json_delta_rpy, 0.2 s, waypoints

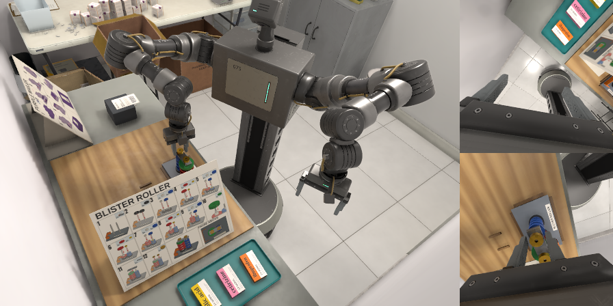R 424 -132 144, 0 0 -100, -83 56 0, 36. L 479 415 315, 0 0 -100, 0 -100 0, 110. Base. Camera 1083 397 1090, -60 -28 -75, -50 86 8

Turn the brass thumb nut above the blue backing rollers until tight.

{"right": {"position": {"x": 0.2, "y": 0.1, "z": 13.8}}, "left": {"position": {"x": 0.0, "y": 0.1, "z": 0.0}}}
